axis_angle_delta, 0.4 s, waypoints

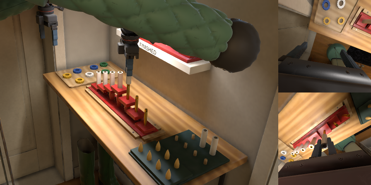R 668 -112 203, 0 0 -100, -64 -77 0, 19. L 650 358 222, 0 0 -100, -17 -99 0, 110. Base. Camera -169 -800 684, 71 53 -47, 62 -78 5

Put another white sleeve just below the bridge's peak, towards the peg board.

right position: 0.0 0.0 -0.6; rotation: -0.96 0.18 -0.20 0.3; gripper: 1.6
left position: 0.0 -0.1 0.0; rotation: 1.00 0.03 0.01 0.1
base: 0.0 0.0 0.0
